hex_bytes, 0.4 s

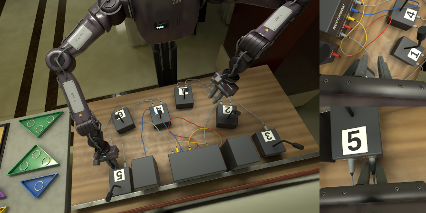R -319 939 156, 20 87 -44, -97 14 -18, 12. L 184 737 417, -35 91 -20, -48 1 87, 22. Base. Camera 976, -8 88 46, 100 9 0

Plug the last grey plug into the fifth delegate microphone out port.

822801816800800800FFF800800800800800800CC38007FF803
